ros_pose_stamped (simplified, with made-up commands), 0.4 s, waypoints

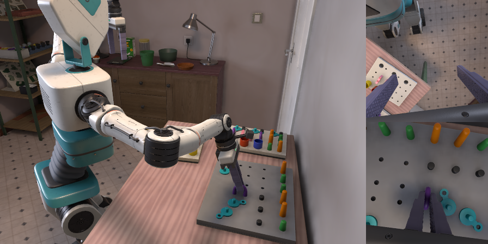R 437 -514 862, 21 -26 -94, -78 -63 0, 11. L 309 208 1214, 0 0 -100, 0 100 0, 128. Camera -212 -1112 1555, 50 74 -45, 83 -56 0
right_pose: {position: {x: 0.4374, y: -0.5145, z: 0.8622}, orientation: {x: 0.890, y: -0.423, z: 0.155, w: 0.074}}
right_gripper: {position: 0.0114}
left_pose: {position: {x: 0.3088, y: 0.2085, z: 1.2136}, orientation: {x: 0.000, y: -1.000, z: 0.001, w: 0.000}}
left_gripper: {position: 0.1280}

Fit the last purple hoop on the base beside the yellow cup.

right_pose: {position: {x: 0.4369, y: -0.5018, z: 0.9298}, orientation: {x: 0.890, y: -0.423, z: 0.156, w: 0.073}}
right_gripper: {position: 0.0003}
left_pose: {position: {x: 0.3087, y: 0.2085, z: 1.2136}, orientation: {x: 0.001, y: -1.000, z: 0.001, w: 0.000}}
